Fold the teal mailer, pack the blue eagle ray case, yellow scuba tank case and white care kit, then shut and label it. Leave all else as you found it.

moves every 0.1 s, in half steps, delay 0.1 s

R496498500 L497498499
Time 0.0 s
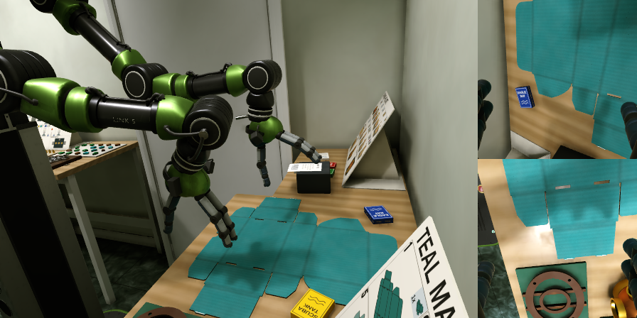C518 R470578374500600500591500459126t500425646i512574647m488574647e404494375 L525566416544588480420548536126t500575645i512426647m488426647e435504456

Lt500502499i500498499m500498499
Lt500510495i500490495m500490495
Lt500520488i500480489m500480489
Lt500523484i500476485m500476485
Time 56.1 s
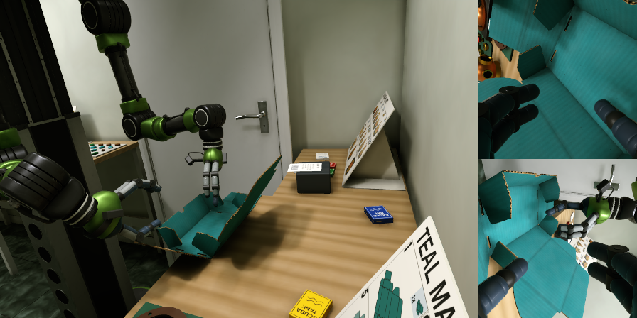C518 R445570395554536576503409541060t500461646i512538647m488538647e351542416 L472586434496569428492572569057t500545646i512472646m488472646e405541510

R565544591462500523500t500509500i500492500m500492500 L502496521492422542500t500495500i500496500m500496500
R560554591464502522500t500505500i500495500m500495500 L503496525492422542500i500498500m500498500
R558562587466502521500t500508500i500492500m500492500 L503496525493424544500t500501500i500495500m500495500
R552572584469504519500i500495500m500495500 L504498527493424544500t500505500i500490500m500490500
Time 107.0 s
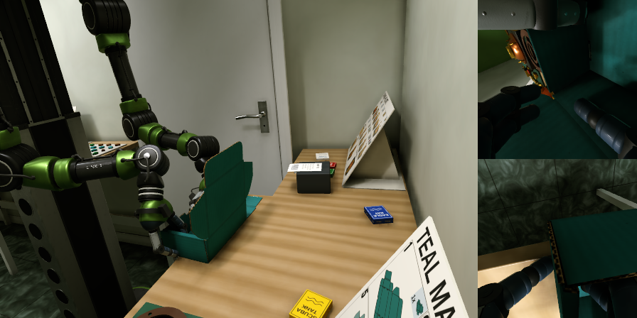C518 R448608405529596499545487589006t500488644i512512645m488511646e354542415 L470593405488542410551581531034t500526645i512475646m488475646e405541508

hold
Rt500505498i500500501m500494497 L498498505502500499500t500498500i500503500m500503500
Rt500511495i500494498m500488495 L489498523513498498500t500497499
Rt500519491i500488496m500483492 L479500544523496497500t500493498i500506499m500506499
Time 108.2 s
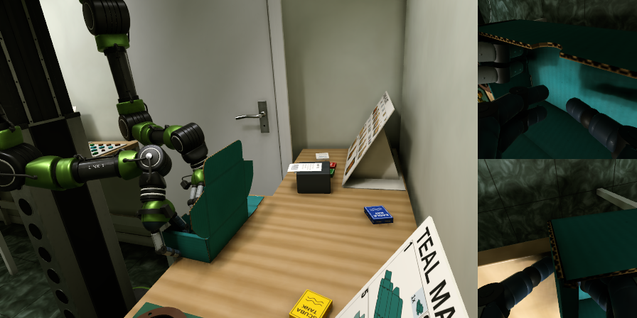C518 R449608404528596499545487589004t500490643i512510645m488510645e356542415 L466600427500579439548554569017t500517644i512483646m488483646e399542512

Lt500502501i500499501m500499501
hold
hold
L506520495500508500500m500499500
L511540490500516500500
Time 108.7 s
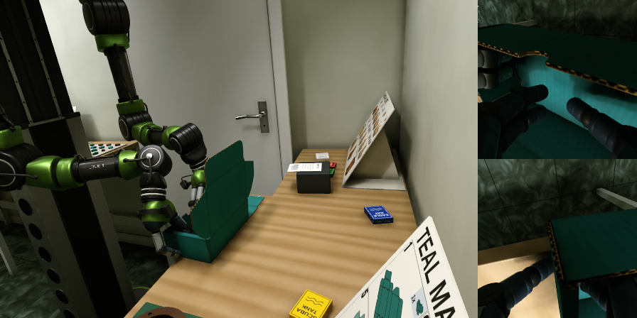C518 R449608404528596499545487589004t500490643i512510645m488510645e356542415 L466600427500580440548552571019t500518645i512482647m488483647e399542512

L511546490500516500500
L506538495
L502522499
hold
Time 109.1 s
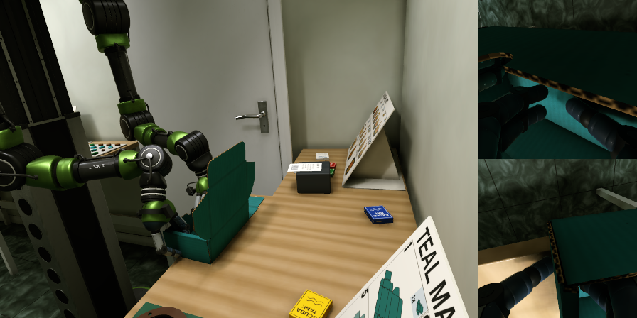C518 R449608404528596499545487589004t500490644i512510645m488510645e356542415 L468606426496580440553552567017t500516644i512482647m488482647e402541509

Lt500507503
Lt500509504
Lt500510504
Lt500512504
L493516499t500513505
L495518498t500514505
L493520499t500516505
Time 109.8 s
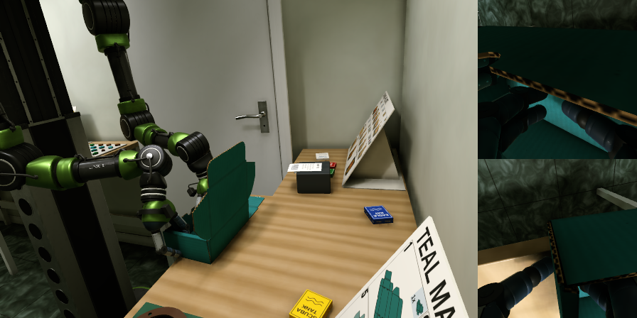C518 R449608404528596499545487589004t500490644i512510645m488510645e356542415 L468607426496580440554552567014t500513643i512482647m488482647e402541509

Lt500517506
Lt500519506
Lt500521506
Lt500522506
Lt500524506
R498500501497500495500 L494522496t500525507
R498498501495500489500 L494524496t500526507
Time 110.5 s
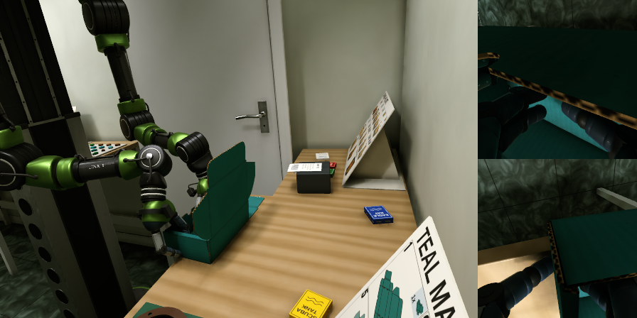C518 R449608404529596499545487589004t500490644i512510645m488510646e356542415 L468607426496580440554552566014t500513643i512482647m488482647e402541509

R498496501493500486500i500489496m500482490 Lt500527507
R498496501493500486500 Lt500529507
R498494501494500487500 Lt500530507
R498494501492500488500 L495524498t500531506
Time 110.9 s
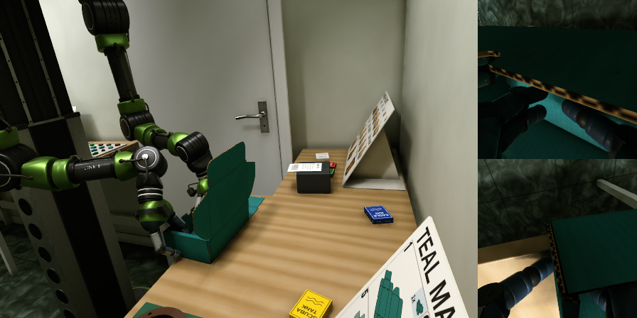C518 R449607404535593496544487589004t500489644i512510645m488510646e353542415 L468607426496580440554552566014t500513643i512482647m488482647e402541509

R498494501492500488500 L495524498t500532506
R498492501494500487500 Lt500533506
R498492501494500487500 L495522498
R498492501494500487500 Lt500534506
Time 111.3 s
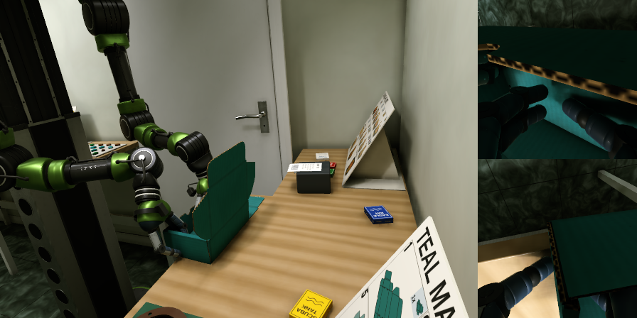C518 R449607404541591493543488589004t500489644i512510645m488510646e350542415 L468607426496580440554552566015t500514644i512482647m488482647e402541509

Lt500534505
Lt500535505
hold
Lt500535505
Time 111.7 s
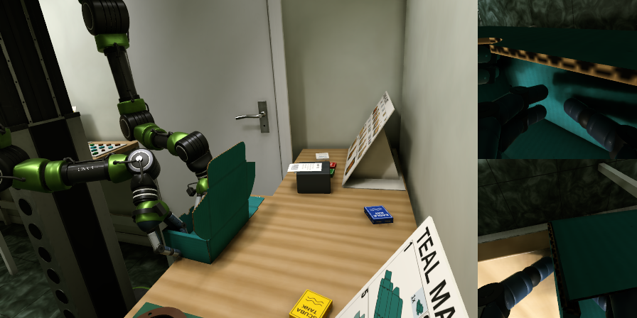C518 R449607404544589491543488590004t500489644i512510645m488510646e348542415 L468606426496580440554552566016t500515644i512482647m488482647e402541509

hold
Rt500516492i500492497m500484491 L496524500t500535505
R504492498501500506500t500512495i500495499m500487494 L496522500t500536504
R507490496502500513500t500509496i500497499m500489494
R510488493504500518500t500507497i500498500m500490495 Lt500536504
R512488492505500520500t500506498i500498500m500491496
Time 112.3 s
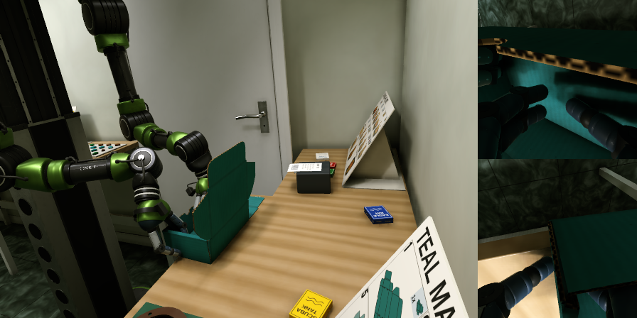C518 R449607404540591492543489590005t500489644i512511646m488511646e349542415 L468606425496580440554552566019t500518644i512482647m488482647e402541509

R512488492506500522500t500505498i500498499m500492496 Lt500534504
R512490492507500523500t500504499i500498499
R513490491507500523500t500503499i500498499
R513490491506502522500t500502499
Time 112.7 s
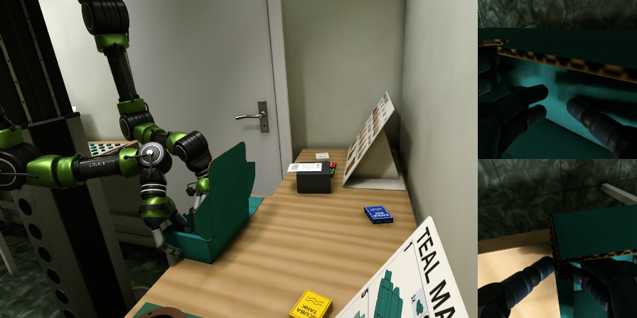C518 R451605403527596496544492589006t500489644i512512647m488512646e358542416 L468606425496580440554552566019t500518644i512482647m488482647e402541509

R510492493503502514500i500498499m500492497 Lt500533504
R506496495
hold
hold
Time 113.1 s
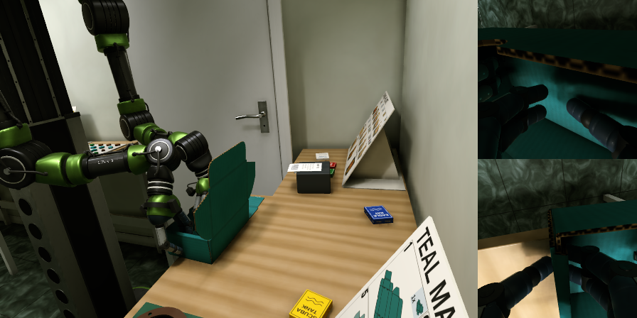C518 R451604403520598497545493589006t500489644i512513646m488512646e362541416 L468606425496580440554552566019t500518644i512482647m488482647e402541509

R505498497t500503499i500497499m500491496
R505500497t500508496i500493497m500487494
R505504497t500511495i500490496m500485493
R505506497500500500500t500512495m500485493
R504510498 Lt500532504
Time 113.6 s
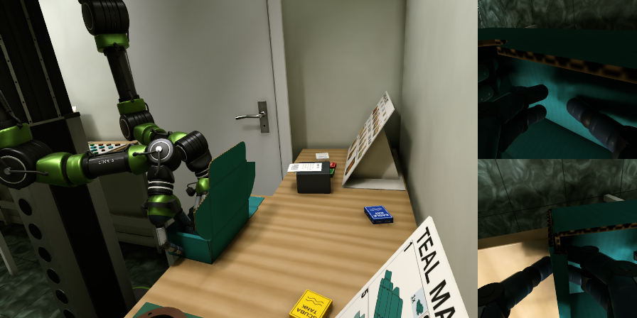C518 R452605403520598497545493589004t500490644i512512646m488511645e363541416 L468606425496580440554552566019t500518644i512482647m488482647e402541509

R504514498
R504520498
R504522498
R504524498
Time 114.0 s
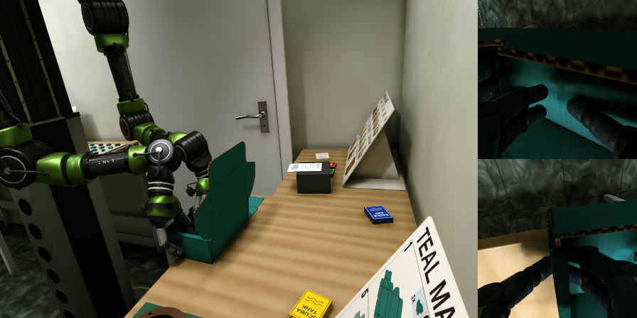C518 R452605403521598497545493589004t500490643i512511646m488511645e363541416 L468606425497580440554552566019t500518645i512482647m488482647e402541509

R504526498t500512495i500489496m500489497 Lt500531504
hold
hold
hold
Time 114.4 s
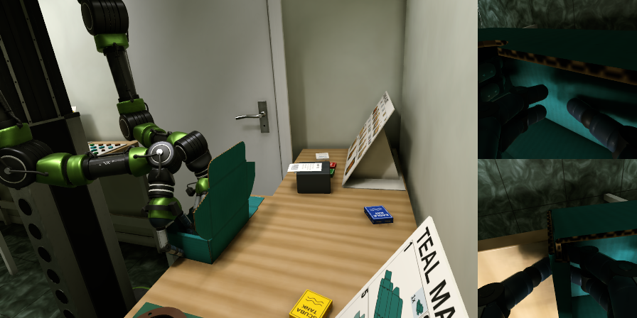C518 R452606403521598497545493589004t500490643i512511645m488511645e363541416 L468606425497580440554552566019t500518644i512482647m488482647e402541509

R502512499t500509496i500492497m500491497 Lt500530505
R502510499t500503499i500497499m500497499
R502506499t500499500i500501500m500501500
R502504499t500498500i500502500m500502500
R502502499t500497500i500503500m500503500
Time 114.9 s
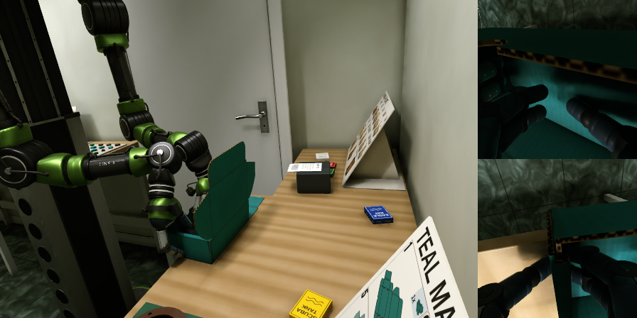C518 R452607403521598497545493589007t500488643i512513646m488513646e363541416 L468606425497580440554552566018t500518645i512482647m488482647e402541509

Rt500497500i500503500m500503500
Rt500497500i500503500m500503500
hold
Rt500496501i500503500m500502500 Lt500531504
Rt500496502i500502501m500502501
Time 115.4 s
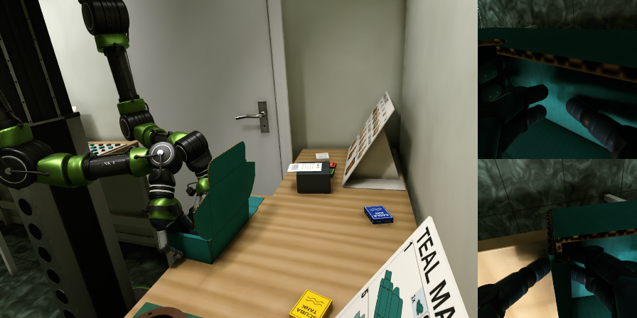C518 R452607403520598497545493589014t500485643i512516646m488516646e363541416 L468606425496580440554552566018t500517645i512482647m488482647e402541509

Rt500496502i500502501
Rt500500501i500498500m500499500
R500502500499500494500t500502499m500498499 Lt500532504
R500502500500498487500t500503500i500497500m500497500
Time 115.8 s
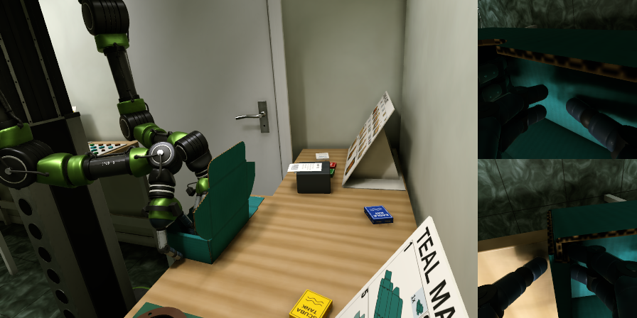C518 R452607403520598497545493589019t500482645i512517646m488517646e363541416 L468606425496580440554552566018t500518645i512482647m488482647e402541509

R498504501499498480500t500501500i500499500m500499500
R500502500498498479500t500504499i500497499m500497499
Rt500504500i500496500m500496500
hold
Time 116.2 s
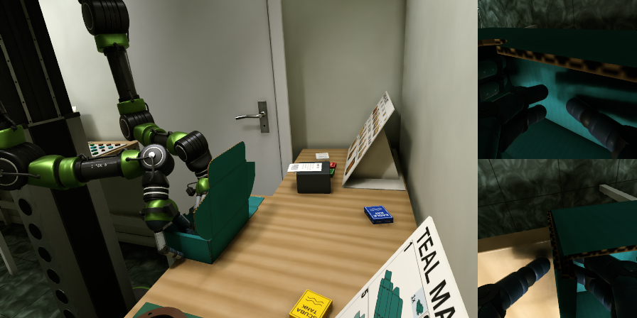C518 R452607403531595497543489590013t500485645i512515646m488515646e358542416 L468606425496580440554552566019t500518645i512482647m488482647e402541509

Rt500503501i500497501m500497501
R502502499t500503500i500502500m500501500
Rt500499500i500499500m500499500
Rt500503499i500496499m500497499
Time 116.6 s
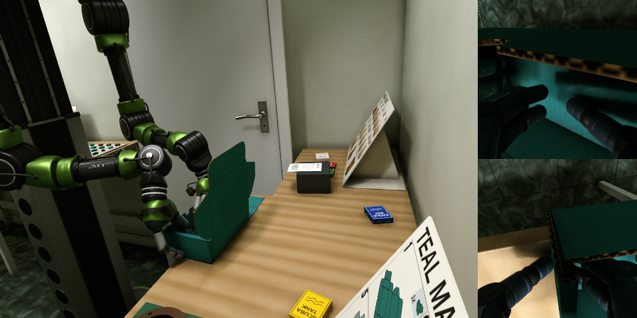C518 R452607403533594496543489590009t500488645i512514647m488514647e356542415 L468606425496580440554552566019t500518645i512482647m488482647e402541509

Rt500506497i500493498m500493498 Lt500532504
Rt500509496i500492497m500492497 L497522504
L496506502
L496486500
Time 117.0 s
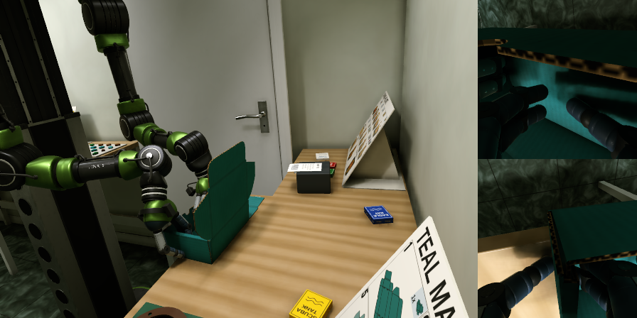C518 R452607403532595496543489590005t500489644i512511646m488512646e356542415 L468606425496580440554552566019t500518645i512482647m488482647e402541509

L496466500
L495452498
L492436479500500500500t500514501
L492420461496500502500t500491500
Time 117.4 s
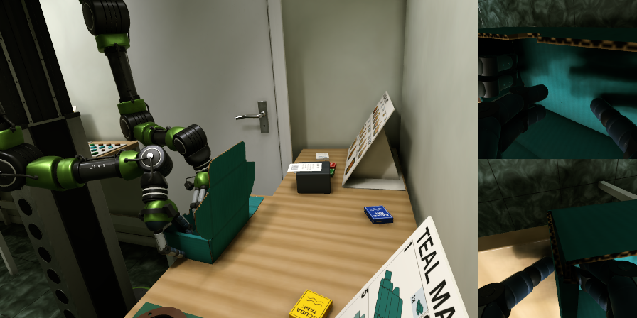C518 R452607403532595496543489590005t500489644i512511646m488512646e356542415 L468600425496580441553552567047t500546649i512482647m488482647e402542509

L507412461488502512500t500476498
L521416470477504527500t500475497
L519430466465506542500t500484497
L500450451458510547500t500492498
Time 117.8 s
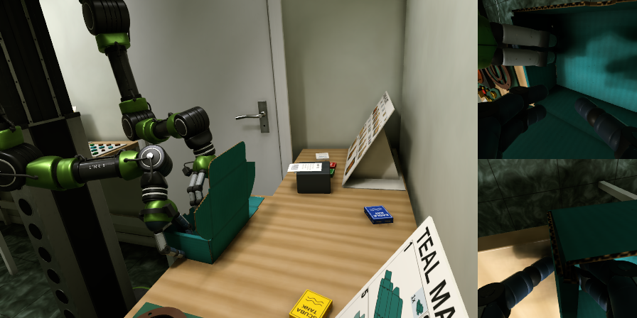C518 R452607403532595496543489590005t500489644i512511646m488512646e356542415 L469585418488575435549562562025t500524647i512482647m488482647e405541506

L479476435465512542500
L465500424476512532500
L460514424
L462518432
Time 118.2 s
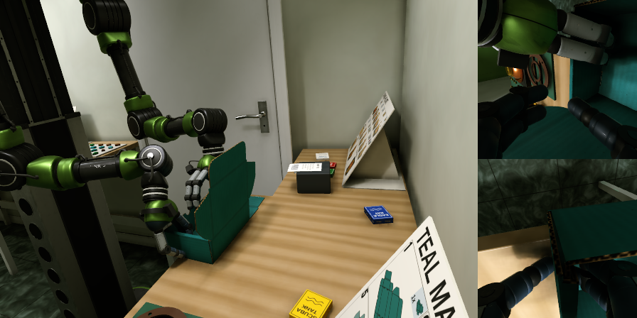C518 R452607403532595496543489590005t500489644i512511646m488511646e356542415 L465582405467555423535583544020t500519646i512482647m488482647e414538499

L471520450
L481520469498500501500
L491516487
L496508495
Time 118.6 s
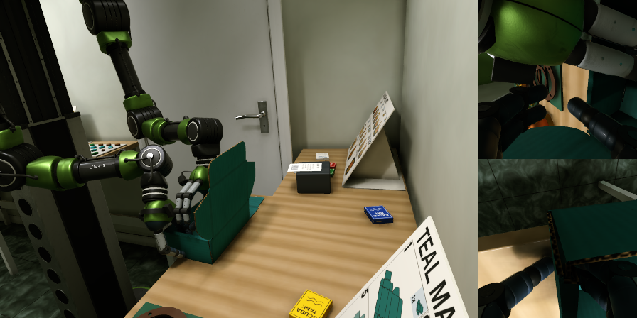C518 R452607403532595496543489590005t500489644i512511646m488511646e356542415 L461585398466554423534583544020t500519646i512482647m488482647e414538496

hold
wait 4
R496498502
R495498503
hold
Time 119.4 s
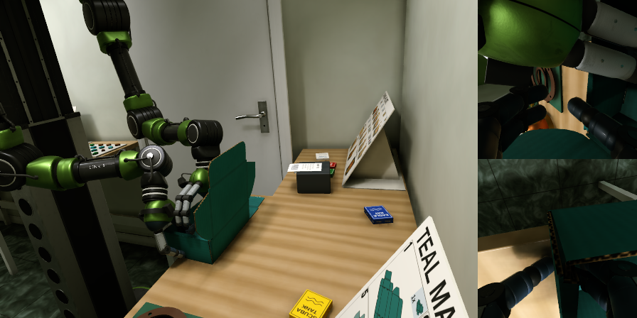C518 R452607403532595496543489590005t500489644i512511646m488511646e356542415 L461585398466554423534583543020t500519646i512482647m488482647e414538496

hold
hold
L498510501
L499520498
L499526498
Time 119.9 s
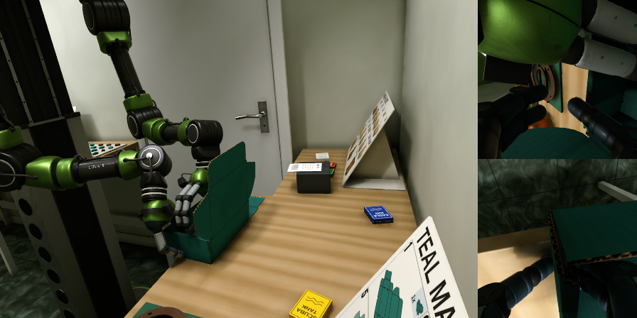C518 R452607403532595496543489590005t500489644i512511646m488511646e355542415 L461586398466554423534583543020t500519646i512482647m488482647e414538496

L497528499
L498530501
L496532502t500505501
L496526502t500510503
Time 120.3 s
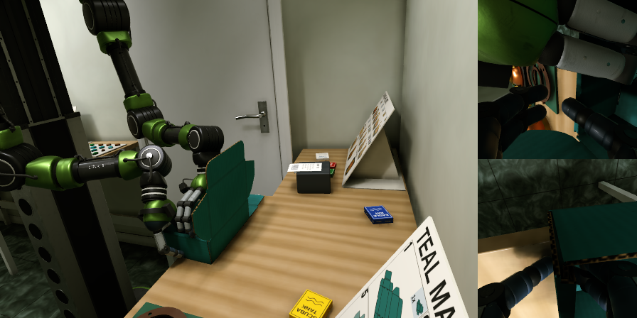C518 R452607403532595496543489590005t500489644i512511646m488511646e356542415 L461590397466554423534584543012t500511643i512482647m488482647e415537496

Lt500515505
Lt500520507
Lt500523508
Lt500526508
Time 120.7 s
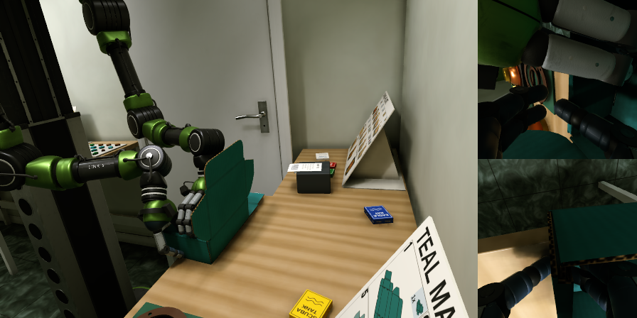C518 R452607403532595496543489590005t500489644i512511646m488511646e356542415 L461591397466554423534584543007t500506640i512482647m488482647e415537495

Lt500529508
Lt500531508
Lt500533508
Lt500535508
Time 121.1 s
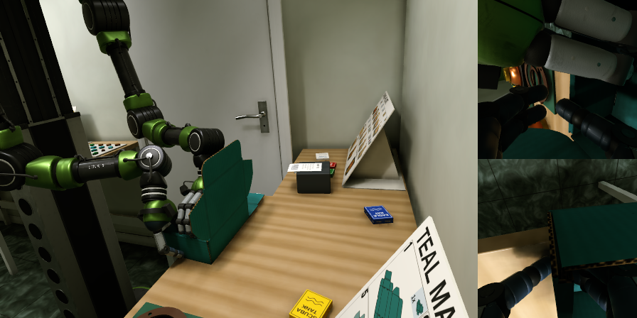C518 R452607403532595496543489590005t500489644i512511646m488511646e356542415 L461591397466554423534584543009t500508641i512482647m488482647e415537495

Lt500537507
Lt500539507
Lt500540506
Lt500541506
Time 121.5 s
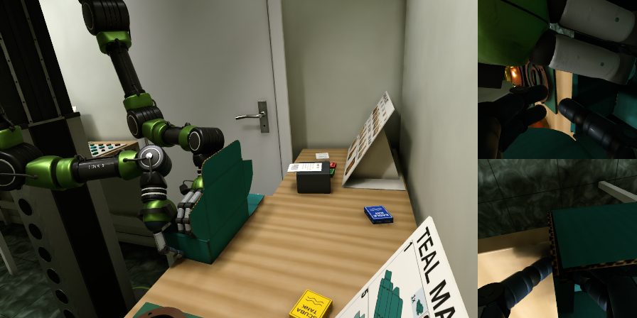C518 R451607403532595496543489590005t500489644i512511646m488511646e356542415 L461590397466554422534584543011t500510642i512482647m488482647e415537495

L496508502t500541506
L496490502
L497472504
L500462504
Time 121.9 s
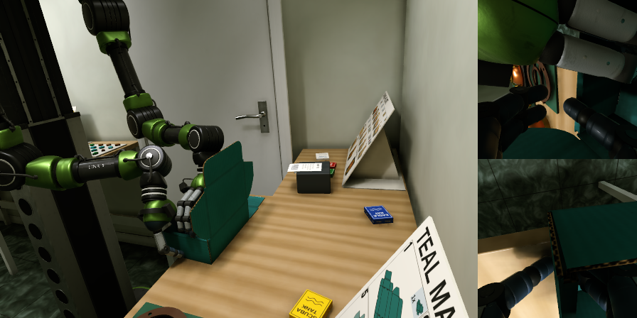C518 R452607403532595496543489590005t500489644i512511646m488511646e356542415 L461588397466554423534584543021t500520646i512482647m488482647e415537496

L515464531
L530472566502500499500t500518500
L534486592505498491500t500497499
L530500606513494480500t500476498
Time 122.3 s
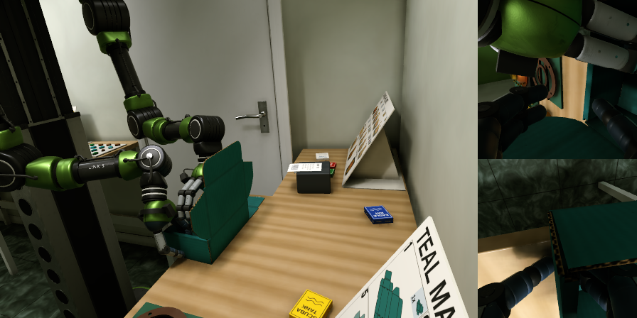C518 R452607403532595497543489590005t500490644i512511646m488512646e356542415 L464582403466555423534583544049t500548649i512482647m488482647e414539499

Rt500506498i500492497m500493497 L522526603521490470500t500474497
L513550594531490463500t500481497
L499574574534490461500
L483588551536492460500
